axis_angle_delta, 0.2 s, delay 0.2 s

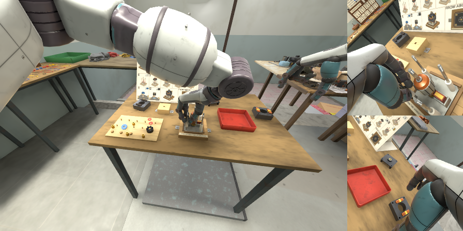R 725 -450 220, 0 1 -100, 87 49 1, 63, tips 21 1 153, 21 114 155, 9 55 93. L 663 -28 94, 1 7 -100, -54 -84 -7, 1, tips 22 -47 153, 33 -68 154, 8 -68 154. Base. Head 4 38. Camera 264 6 419, 79 6 -61, 7 -100 0

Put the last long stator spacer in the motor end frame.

right position: 0.0 0.0 0.0; gripper: 6.3; thumb: 0.0 0.0 0.0; index: 0.0 0.0 0.0; middle: 0.0 0.0 -0.1
left position: 0.0 0.0 -1.9; rotation: -0.70 -0.63 -0.35 0.1; gripper: 0.0; thumb: 0.0 0.0 0.0; middle: 0.0 0.0 0.0
base: 0.0 0.0 0.0
